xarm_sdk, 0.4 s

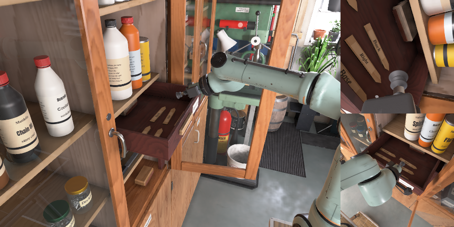R 770 -220 1463, 88 6 -47, 47 -12 87, 40. Camera 523 510 1856, 30 -80 -52, -94 -35 0
arm.set_servo_cartesian([770.2, -220.3, 1463.3, 118.2, -7.8, 89.5])
arm.set_gripper_position(850)

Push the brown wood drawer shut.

arm.set_servo_cartesian([705.9, -223.5, 1450.4, 110.5, -23.4, 88.4])
